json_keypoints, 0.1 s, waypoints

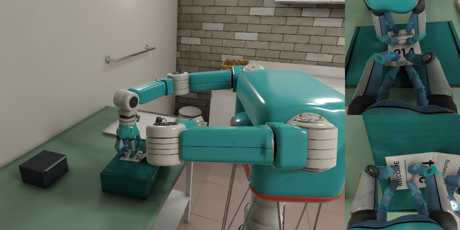R 534 -45 92, 1 0 -100, -56 83 -1, 30, tips 0 -22 122, 22 0 123, 0 22 123, -21 0 123. L 456 -32 106, 82 -12 -56, 25 -80 54, 18, tips 0 16 123, 16 0 123, 0 -16 123, -15 0 124. Base. Camera 315 762 605, 6 -92 -40, -100 -8 2
{"right": {"points": [532.8, -44.4, 212.0, 547.9, -65.2, 92.2, 519.8, -24.0, 91.9], "thumb": [0.0, -21.8, 122.4], "index": [22.0, 0.0, 122.9], "middle": [0.0, 21.5, 122.9], "ring": [-20.9, 0.0, 122.5]}, "left": {"points": [357.8, -18.0, 173.2, 461.0, -47.3, 116.2, 451.4, -16.8, 95.7], "thumb": [0.0, 15.9, 123.1], "index": [15.9, 0.0, 123.2], "middle": [0.0, -15.6, 123.2], "ring": [-15.3, 0.0, 123.5]}, "base": [0.0, 0.0, 0.000]}

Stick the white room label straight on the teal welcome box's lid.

{"right": {"points": [532.8, -45.2, 208.5, 543.4, -60.2, 88.7, 524.2, -31.7, 88.3], "thumb": [0.0, -14.7, 119.5], "index": [9.9, 0.0, 117.9], "middle": [0.0, 9.4, 117.9], "ring": [-9.9, 0.0, 117.5]}, "left": {"points": [357.5, -14.7, 190.1, 448.5, -44.2, 115.1, 434.8, -14.0, 96.3], "thumb": [0.0, 15.9, 122.9], "index": [16.7, 0.0, 123.4], "middle": [0.0, -16.2, 123.2], "ring": [-15.9, 0.0, 123.4]}, "base": [-1.0, 0.0, 0.000]}
